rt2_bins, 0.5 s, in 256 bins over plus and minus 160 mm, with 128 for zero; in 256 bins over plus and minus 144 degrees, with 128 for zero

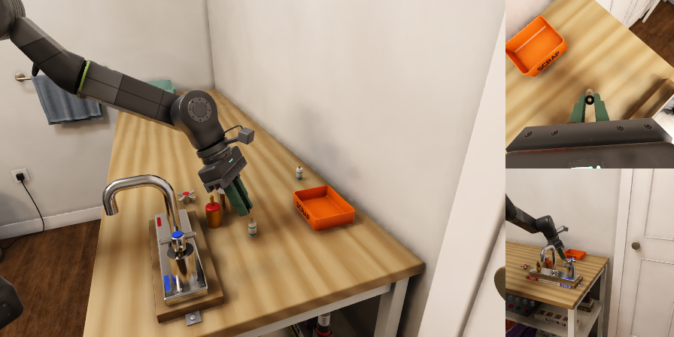R 495 -501 891, 8 -41 -91, -98 -19 0, 15. Camera 23 -834 1262, 76 49 -44, 52 -85 -5

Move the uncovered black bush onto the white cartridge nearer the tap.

0 129 121 125 129 128 128 226
